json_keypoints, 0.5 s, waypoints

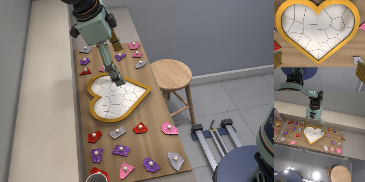R 664 -277 159, -36 0 -93, -14 -99 5, 176. Base. Camera 772 492 783, -15 -70 -70, -98 22 -1
{"arm": {"points": [707.0, -277.5, 271.2, 677.8, -180.1, 154.3, 649.8, -373.8, 164.2]}, "base": [0.0, 0.0, 0.000]}

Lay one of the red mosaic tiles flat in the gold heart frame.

{"arm": {"points": [706.3, -278.8, 271.0, 677.5, -181.2, 154.2, 649.8, -375.0, 163.6]}, "base": [-0.5, -100.6, -0.002]}
